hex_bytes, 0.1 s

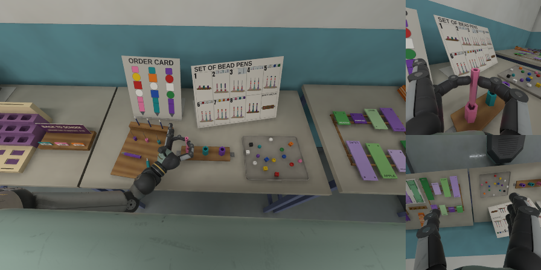R 512 226 253, 0 100 0, -100 0 4, 126, tips 0 -75 145, 23 74 147, 0 74 147, -23 74 147. L -63 632 362, 63 -2 78, 78 0 -63, 10, tips 0 16 128, 23 -90 139, 0 -11 130, -23 -90 139. Base. Head 2 59. Camera 762, 0 85 52, 100 0 0

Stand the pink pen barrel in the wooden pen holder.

8027FC8018008008000008008008008008008008008008008008008007CB7FC803800800800FFF800800800800800800800800800800800800800800800800800
